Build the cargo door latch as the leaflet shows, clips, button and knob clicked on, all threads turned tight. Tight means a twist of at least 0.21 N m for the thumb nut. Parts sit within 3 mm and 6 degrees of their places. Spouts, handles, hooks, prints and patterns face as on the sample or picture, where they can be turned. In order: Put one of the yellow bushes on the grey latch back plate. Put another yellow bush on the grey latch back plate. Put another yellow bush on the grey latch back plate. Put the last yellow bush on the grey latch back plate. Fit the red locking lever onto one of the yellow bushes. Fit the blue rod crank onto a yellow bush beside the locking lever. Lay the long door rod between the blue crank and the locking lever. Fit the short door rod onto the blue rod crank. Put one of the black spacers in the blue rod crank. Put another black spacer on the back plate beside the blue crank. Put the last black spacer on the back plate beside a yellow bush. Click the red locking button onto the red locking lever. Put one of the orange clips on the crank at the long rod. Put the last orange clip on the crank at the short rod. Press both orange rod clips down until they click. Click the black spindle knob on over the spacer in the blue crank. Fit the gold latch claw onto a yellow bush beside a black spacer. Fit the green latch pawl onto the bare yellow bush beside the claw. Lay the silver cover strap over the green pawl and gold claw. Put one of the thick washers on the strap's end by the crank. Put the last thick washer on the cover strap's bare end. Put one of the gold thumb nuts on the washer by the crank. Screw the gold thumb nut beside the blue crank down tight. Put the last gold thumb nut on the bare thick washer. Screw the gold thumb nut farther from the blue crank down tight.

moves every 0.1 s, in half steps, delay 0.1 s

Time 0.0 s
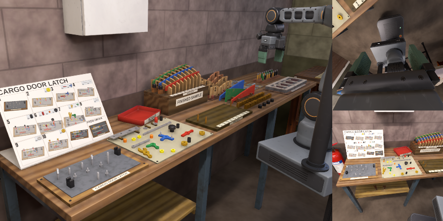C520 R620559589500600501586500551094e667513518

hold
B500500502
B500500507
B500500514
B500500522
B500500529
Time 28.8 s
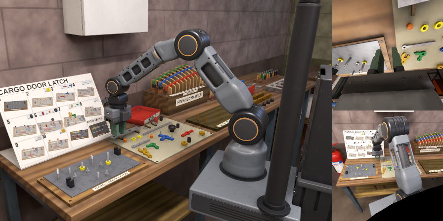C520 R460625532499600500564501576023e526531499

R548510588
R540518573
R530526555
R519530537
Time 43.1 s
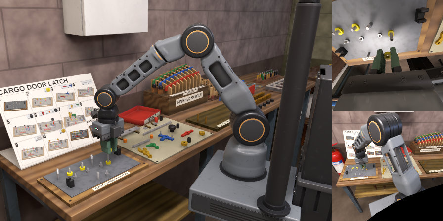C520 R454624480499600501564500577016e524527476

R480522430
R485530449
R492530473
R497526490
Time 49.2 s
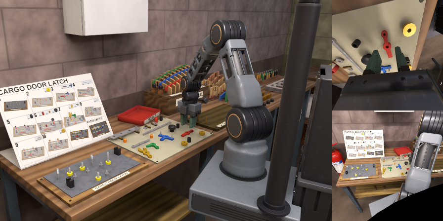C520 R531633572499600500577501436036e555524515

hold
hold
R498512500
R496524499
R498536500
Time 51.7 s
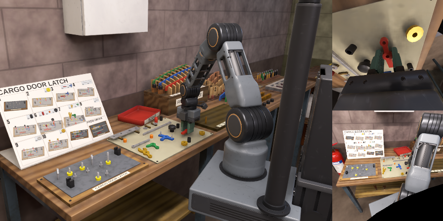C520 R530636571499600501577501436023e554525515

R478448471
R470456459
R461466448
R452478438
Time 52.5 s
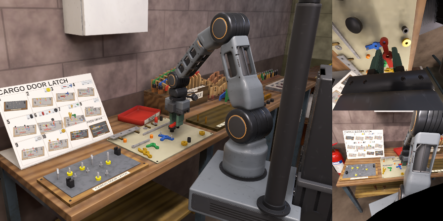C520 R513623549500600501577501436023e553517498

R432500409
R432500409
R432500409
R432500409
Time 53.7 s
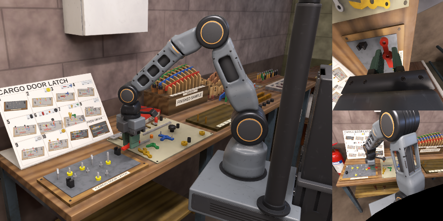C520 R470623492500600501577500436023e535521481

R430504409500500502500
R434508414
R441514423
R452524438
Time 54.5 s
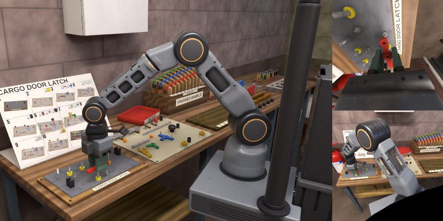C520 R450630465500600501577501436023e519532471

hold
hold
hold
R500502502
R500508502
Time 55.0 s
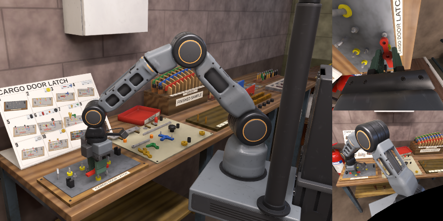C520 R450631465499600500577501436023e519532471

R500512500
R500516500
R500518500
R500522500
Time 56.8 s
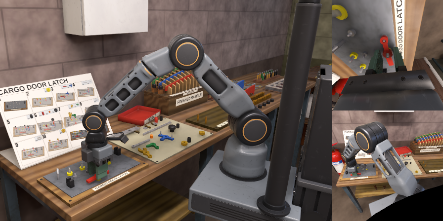C520 R450633465499600500577501436029e518532471

R518462529
R528470546500498500540
R536478560500498500540
R544486575500498500540
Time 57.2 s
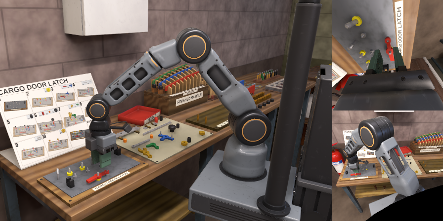C520 R454626472499600500577501436029e525527475

R550492586500498498540
R555498593500498498540
R557500595500496500540
R557500595500496500500
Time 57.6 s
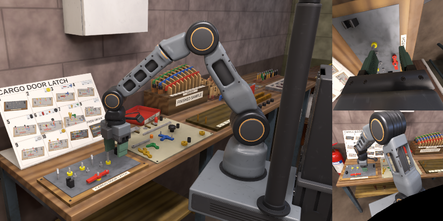C520 R465625490499600500578501438062e532522482

R555500593502496500500
R555500595502496498500
R555500595
R557500595500496500500
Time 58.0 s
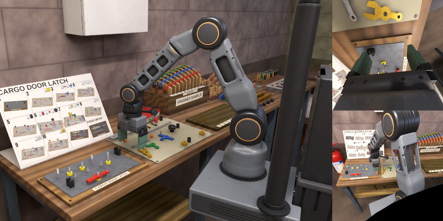C520 R477625510499600501580501440088e538520489

R557500595500496500500
R557500595500496500500
R555500595
R555500595502496498500
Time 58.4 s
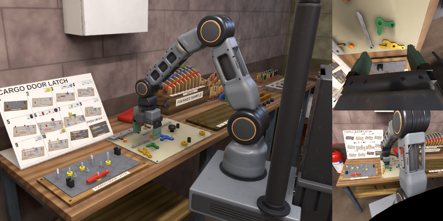C520 R489625530499600500582501442088e543520496

R555502595502496498500
R552506590
R547512582500498500500
R539520566
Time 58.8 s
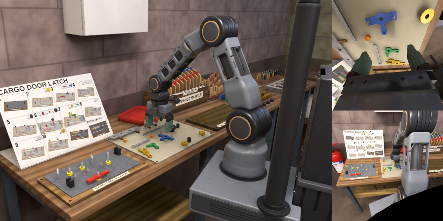C520 R500626549499600501583501444088e546521503

R527528548
R516530531
R508528515
R501520506
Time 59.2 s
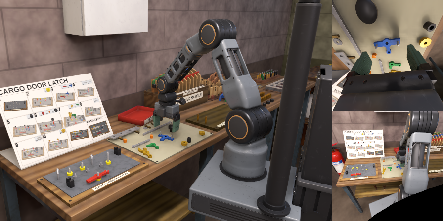C520 R505631558499600500583501444088e545525509

R500510500
hold
hold
hold
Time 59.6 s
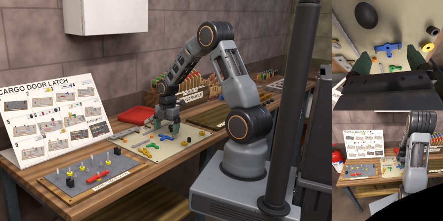C520 R506633558499600501583501444088e544525510

R500510500
R500524500
R500536500
R500538500
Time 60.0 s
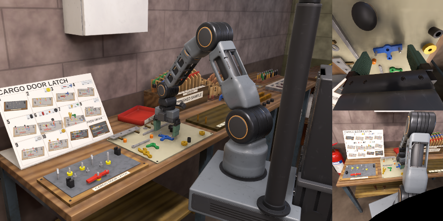C520 R506637558499600501583501444088e543527512

R500528500
R500516500
R500506500
hold
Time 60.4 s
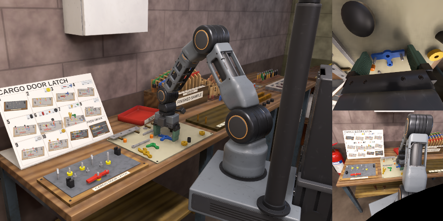C520 R506642558499600501583501444088e541529514

R500500500
R500500500500500500460
R500500500500500500460
R500500500500500500460
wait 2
R500500500500500500460
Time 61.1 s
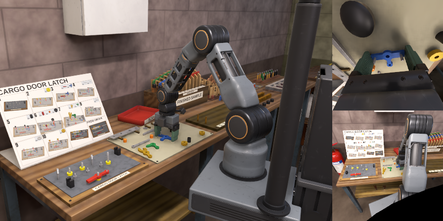C520 R506642558499600501583501444076e541529514

R500500500500500500490
R500500500500500500490
R500500500500500500490
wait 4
R500490500
R500478500
R498456498
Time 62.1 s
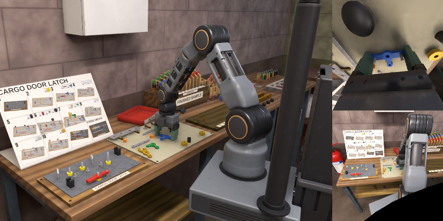C520 R506640558499600501583501444075e542528513

R495440493
R490434486
R485438480500502500500
R479448475
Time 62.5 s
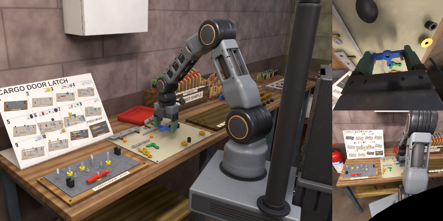C520 R504627555499600501583501444075e546522506

R474458468500502500500
R469466461500502500500
R464472454
R459482448500502500500
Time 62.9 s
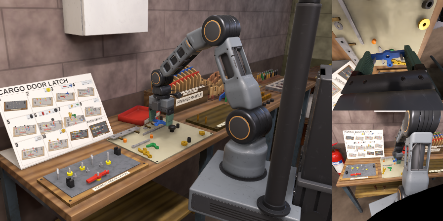C520 R497619548499600501582501443075e547520500

R454488441500504500500
R444494429
R437498420498504500500
R432500413498504500500
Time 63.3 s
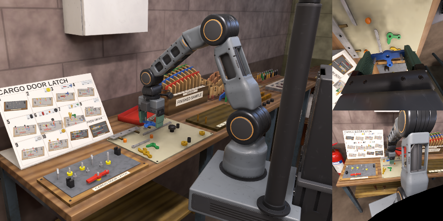C520 R486618533500600501580501441075e544519494

R430500411500504500500
R430500411500504502500
R430500413500504502500
R428502411498504502500
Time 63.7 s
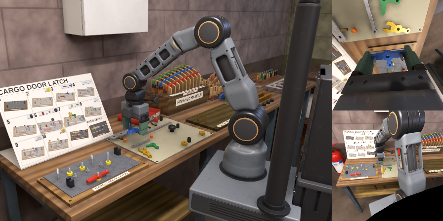C520 R471618515500600501579501438075e537521489

R428504411498504500500
R435508420
R444514429500502502500
R457522445500502502500
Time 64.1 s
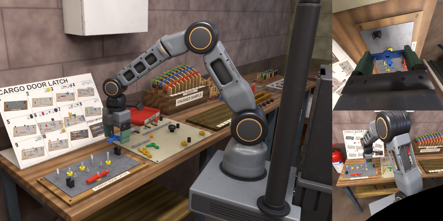C520 R458620498500600501577501437075e528525484

R469528461
R483530479
R493526493
R498514500
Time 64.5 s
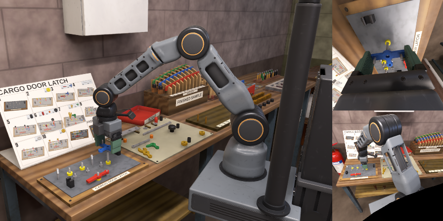C520 R453625492499600501577501436075e523529482

hold
hold
hold
R500504500
R500508500
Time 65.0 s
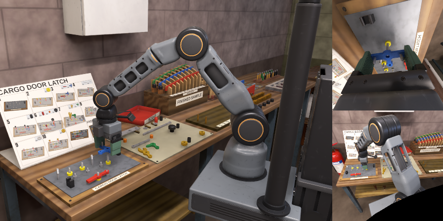C520 R453626492499600501577501436075e523529483

R500512500
R500514500
R500524500
R500532500
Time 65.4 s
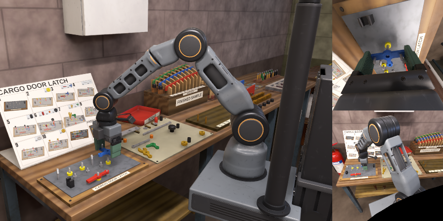C520 R453630492499600501577501436075e521530483

R500536500
R500532500
R500524500
R500512500
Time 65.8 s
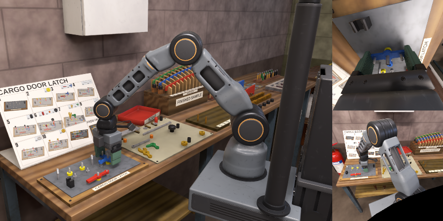C520 R453637492499600501577501436075e518533483

R500504500
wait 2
R500500500500500500510
R500500500500500500505
hold
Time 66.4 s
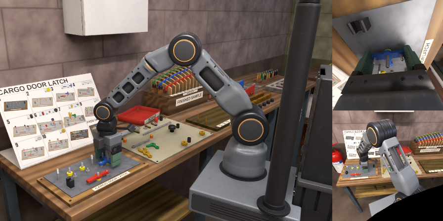C520 R453637492499600501577501436075e518533483

hold
R500498500
R500490500
R500480500
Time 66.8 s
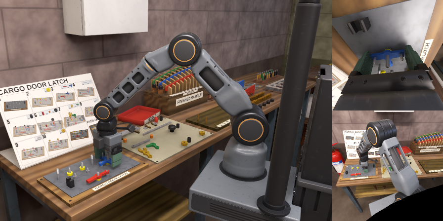C520 R453636492499600501577501436080e518533483

R500460500
R502446502
R504444511
R509454522500500500460
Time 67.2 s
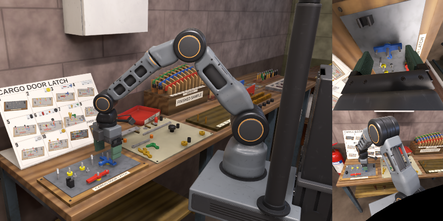C520 R453627493499600501577501436080e523529483

R518466543500500500460
R530476561500500500460
R540484583500500498460
R547490594500500498460
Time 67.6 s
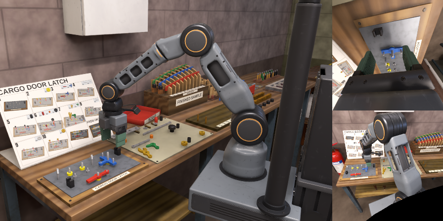C520 R459621505499600501577501436060e528525487

R550496600500498500462
R548498600
R550500602
R548500602
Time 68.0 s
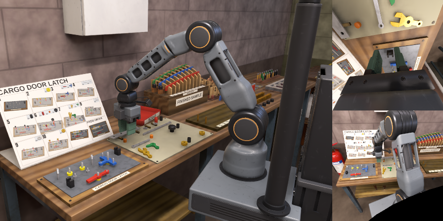C520 R470621526499600500578501437024e534524495

R548500600500498498500
R550500602
R550502602
R548500602502498500500
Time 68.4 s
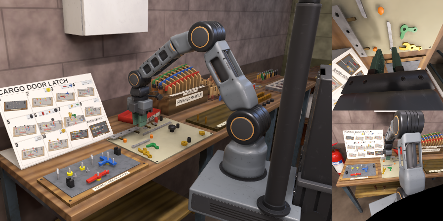C520 R480621547500600500578500438022e537525503

R548500600
R550500600
R550500602
R548502600
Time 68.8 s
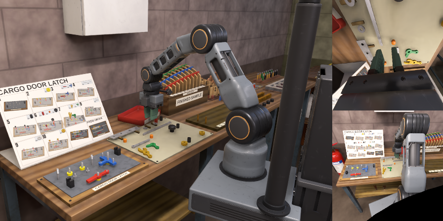C520 R491621568499600501579501438022e539529513

R545506593500498500500
R540512585
R534520572
R528528559
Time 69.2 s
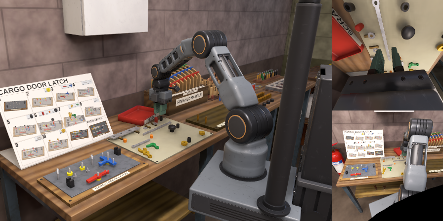C520 R500623586499600500579501439022e541535523

R520536541
R514542528
R508538515
R501528504
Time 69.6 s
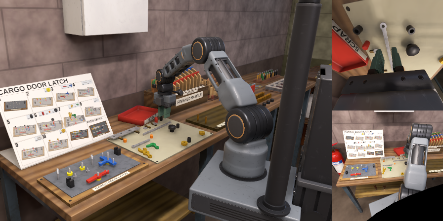C520 R503631593500600500579501439022e541541529

R500516500
hold
R500500500
hold
hold
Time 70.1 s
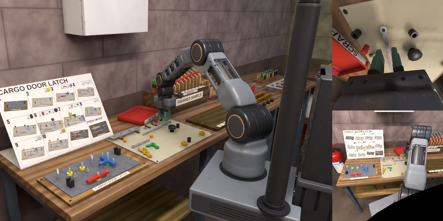C520 R503633593500600501579501439022e541542529

hold
R498510500
R498524500
R498536500
R500540500
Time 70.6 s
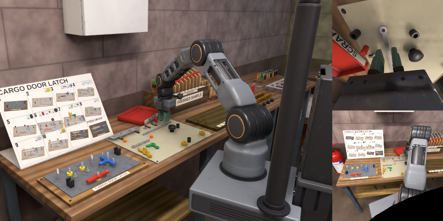C520 R503636593500600501579501439022e540544530

R500530500
R500518500
hold
hold
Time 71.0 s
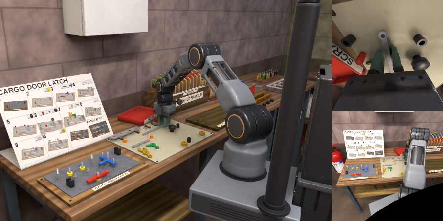C520 R503642593500600501579501439022e539546532

R500500500500500500478
hold
hold
hold
hold
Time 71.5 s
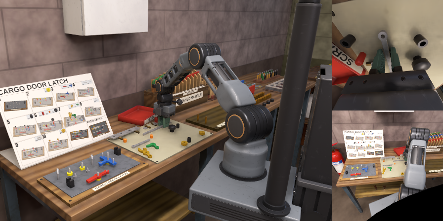C520 R503642593500600501579501439010e539546532

hold
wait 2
R500490500
R500478498
R499458496
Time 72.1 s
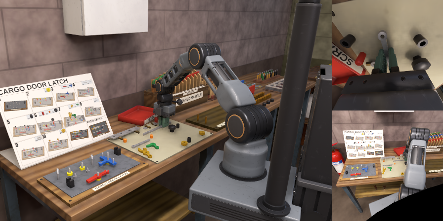C520 R503641593500600501579501439009e539545531

R495442491
R493438481500500500500
R488444472
R483452461
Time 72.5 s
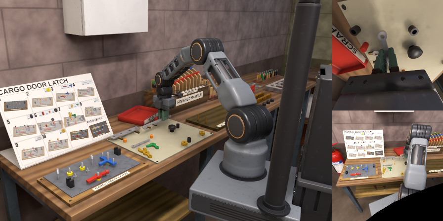C520 R502629590500600501579501439009e541538526

R479462450
R474472440
R470480431
R463488420500502500500
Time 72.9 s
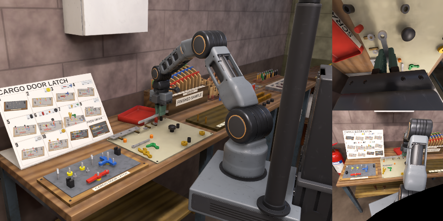C520 R497622579500600501579501439009e541531517

R459494409
R458498403
R458498401
R456500401498502500500
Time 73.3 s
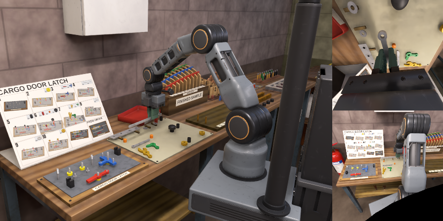C520 R488621560500600502579501438009e539526507

R456500401
R456500401
R456498399
R454498398
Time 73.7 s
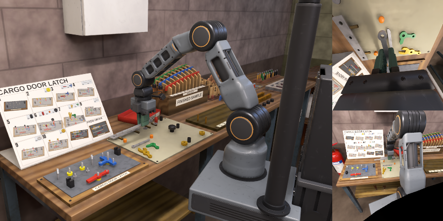C520 R479621539500600501578501437009e536524498

R456500399498502502500
R456500401
R456498401
R454500400500502500500
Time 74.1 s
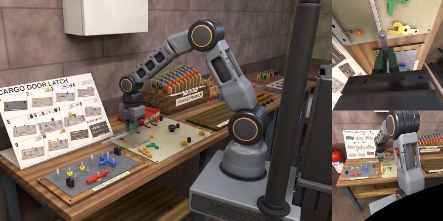C520 R469621518500600501577501437009e533523490

R454500398
R454500398
R456502401
R457508405
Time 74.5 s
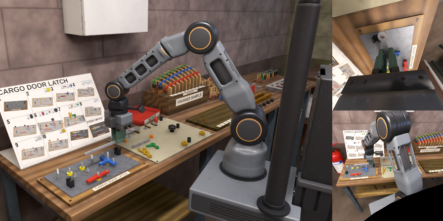C520 R460621497500600501577501436009e528525483

R460514411
R470522431
R479528452
R489530476
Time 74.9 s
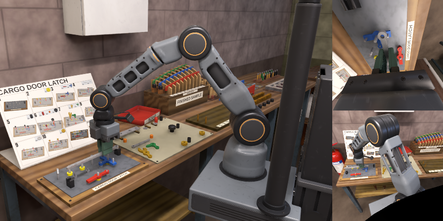C520 R452625480500600501577501436009e522529477

R495526491
R500514500
R500504500
hold
